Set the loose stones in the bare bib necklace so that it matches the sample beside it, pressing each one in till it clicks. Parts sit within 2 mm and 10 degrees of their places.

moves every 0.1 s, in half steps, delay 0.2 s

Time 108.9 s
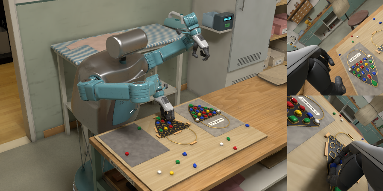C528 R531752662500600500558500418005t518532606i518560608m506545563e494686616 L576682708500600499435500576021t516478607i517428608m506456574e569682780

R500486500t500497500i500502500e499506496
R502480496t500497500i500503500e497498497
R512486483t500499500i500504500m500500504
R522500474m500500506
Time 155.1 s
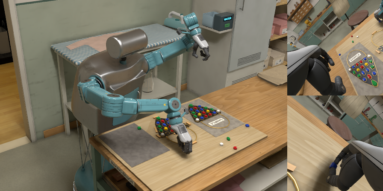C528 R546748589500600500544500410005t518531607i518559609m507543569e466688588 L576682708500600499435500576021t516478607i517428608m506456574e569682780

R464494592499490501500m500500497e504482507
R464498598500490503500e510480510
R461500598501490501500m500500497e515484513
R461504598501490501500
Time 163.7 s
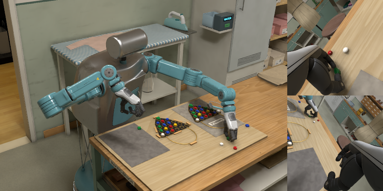C528 R486705593500600500589500455021t517521607i517572608m506544574e401687584 L605753620500600500475500597010t517472607i518438609m506456574e568709707

Lt500496499i500504499
L500498500i501505498m500500497
L500484500t500496498i501506498m500500497
L496466501i501507497m500500497
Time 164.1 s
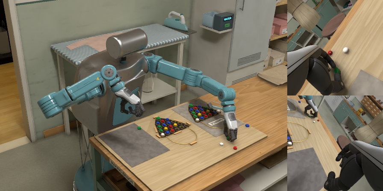C528 R486705594500600500589500455021t517521607i517572608m506544574e401687584 L605752620500600500475500597009t517471607i518438608m506456572e568709707

L477462514500494500500t500494497i501508497m500500497e522480535
L451472530500488500500e536486567
L428486546501484501500m500500497e539492582
L412492553501484501500
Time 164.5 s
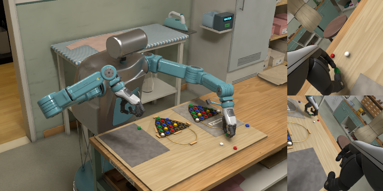C528 R486705593500600500589500455021t517521607i517572608m506544574e401687584 L601746622501600500472500596009t517471607i518438609m506456568e570706710

L402494557500482500500
L398496561499480501500m500500497
L397500562500478503500
L397502562501478501500e506494530
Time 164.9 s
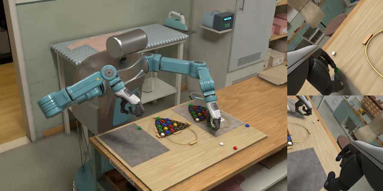C528 R486705593500600500589500455021t517521607i517572608m506544574e401687584 L583745633501600500460501592009t517471607i518438609m506456566e577705727

L397502562501478501500m500499499e502492517
L397502562501480501500e501494504
L409508556501482501500
L428512543501486501500
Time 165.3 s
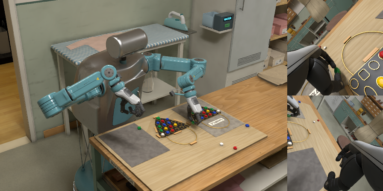C528 R486704593500600500589500455021t517521607i517572608m506544574e401687584 L561745647500600499446501584009t517471607i518438609m506456563e578704734

L455520526501490501500
L480528511
L496522501503500500500
hold
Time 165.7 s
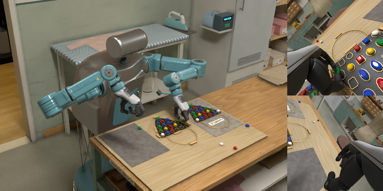C528 R486704593500600500589500455021t517521607i517572608m506544574e401687584 L548748654500600499438501579009t517471607i518438609m506455563e578705733

hold
hold
L500502500500498500500
L499504501500496500500
L499510501
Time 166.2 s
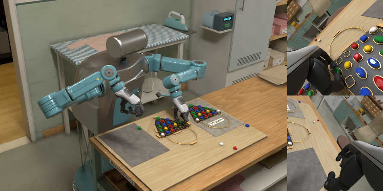C528 R486705593500600500589500455021t517521607i517572608m506544574e401687584 L548750655500600500438500579009t517471607i518438609m506455563e578707732

L500512500
L500510500
hold
hold
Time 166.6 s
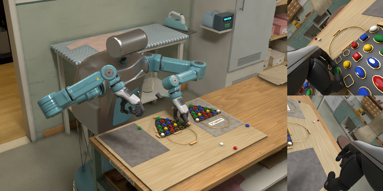C528 R486704594500600500589500455021t517521607i517572608m506544574e401687584 L548751655500600500437500578009t517471607i518438609m506455563e578708732

L500504500t500497499i501504498
L500500500t500500501i500501500
L500498500t500501500i500499500
L500496500t500502500i500498500
L500488500t500503500i500497500
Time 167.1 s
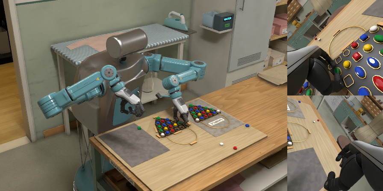C528 R486705593500600500589500455021t517521607i517572608m506544574e401687584 L548751655500600500437500578009t517471607i518438609m506455563e578708732

L503482497t500503500i499495500m500501504
L513486482t500501499i499496499m500502507
L522500468m500502508e497494489
L513528476m500500506e497508491
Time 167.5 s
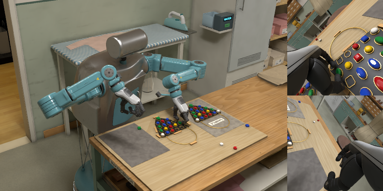C528 R486705593500600500589500455021t517521607i517572608m506544574e401687584 L548749655500600500437500578013t517474607i518435609m506456564e578707732

L499546496m500499505
L494540506
hold
Lt503504505
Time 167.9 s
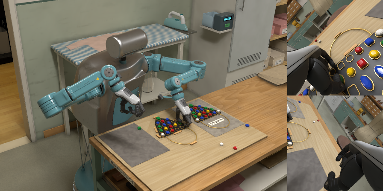C528 R486704594500600500589500455021t517521607i517572608m506544574e401687584 L550751650500600499437501578012t516472603i517432608m506457572e577707730

hold
Lt504505507
L504512499t504510508i500496500
L507480499t504512509
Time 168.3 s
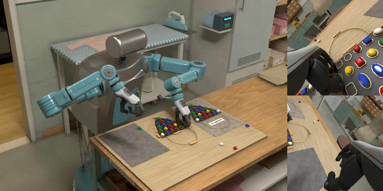C528 R486705594500600500589500455021t517521607i517572608m506544574e401687584 L550752651500600500437500578011t515471601i517432608m506456574e577708730

L496460498500504500500t504514508
L475450497497510500500t501508503
L448458492499516499500t499499498
L421472487499520499500t498495497e487476454
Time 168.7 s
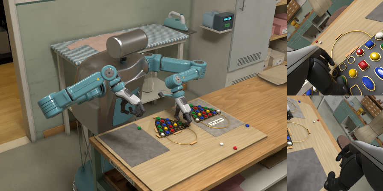C528 R486705593500600500589500455021t517521607i517572608m506544574e401687584 L550746650499600501439499579026t519483610i517428608m506456574e577706730

L400482482500522500500t498495497e479480437
L386490482500524500500e471488426
L380498481500526500500e461494418
L379502480500526500500e454496417
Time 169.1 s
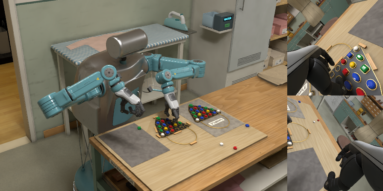C528 R486704593500600500589500455021t517521607i517572608m506544574e401687584 L532741647500600500451500587022t517479607i517428608m506456574e575701721

L385508480500526500500e451500422
L394514482499524501500e451504431
L414526485500522503500
L441534490501520501500
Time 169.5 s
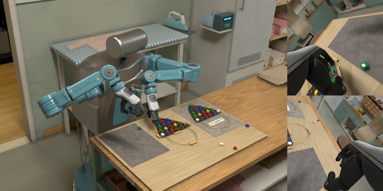C528 R486704593500600500589500455021t517521607i517572608m506544574e401687584 L507741643501600500468500595021t517479607i517428608m506456574e565700703

L465528495500514500500
L486514500
L497504500499502501500
hold
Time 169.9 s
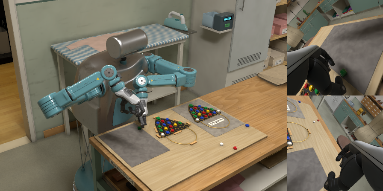C528 R486704593500600500589500455021t517521607i517572608m506544574e401687584 L496747641501600500480500598021t517479607i517428608m506456574e559703695

hold
L497514500500498500500i500503500
L493526501t500498500i500505500
L493526501500496500500t500496500i500505500
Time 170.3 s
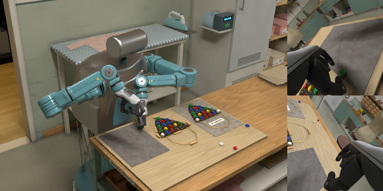C528 R486705593500600500589500455021t517521607i517572608m506544574e401687584 L496748641500600500480500598021t517479607i517428608m506456574e559703695

L496518501500496500500t500496500i500505500
Lt501496500i501505500
Li501505500
Lt501497500i501505500
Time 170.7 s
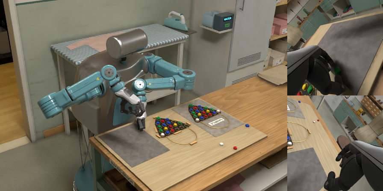C528 R486705593500600500589500455021t517521607i517572608m506544574e401687584 L495752642500600500478500598015t517475607i517434608m506456574e557706694

Lt500497500i500505500
Lt500497500i500505500
Lt500496500i500505500
Lt500496500i501505500
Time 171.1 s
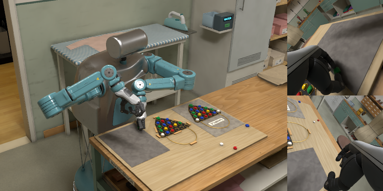C528 R486705593500600500589500455021t517521607i517572608m506544574e401687584 L495752642500600500478500598008t518471607i518440608m506456574e557706694

Lt500500499i500501499
L500502500t500498498i501503498m500500499
L500492500t500497498m500500497
L500474500t501496499i501505498
L513464505500496500500t501496498i501506497m500500497
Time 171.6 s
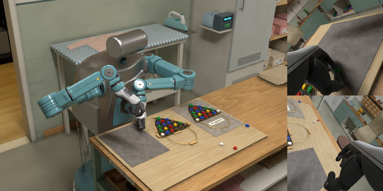C528 R486705593500600500589500455021t517521607i517572608m506544574e401687584 L495752642500600500478500598006t517470607i518442608m506456574e557706694

L538470514500488500500t500496498m500500497
L564480524500482500500t500495497i501507496m500500497e539484543
L587488533500478500500
L598494536500476500500m500500497
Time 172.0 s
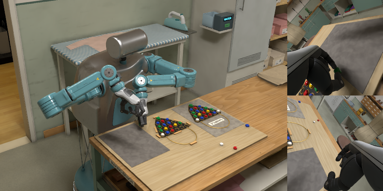C528 R486705593500600500589500455021t517521607i517572608m506544574e401687584 L498746643500600500474500597005t518469607i519441609m506456570e559703696

L602500538501474499500
L602502538501474499500
L601502539500474500500m500500497e540500589
L594506535500476500500e532500583
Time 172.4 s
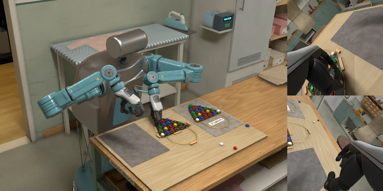C528 R486705593500600500589500455021t517521607i517572608m506544574e401687584 L518745650500600500458500591005t518469607i518441608m506456567e570703711

L578510530501480499500
L552518520501486499500m500499498
L524526508
L507524502500498500500
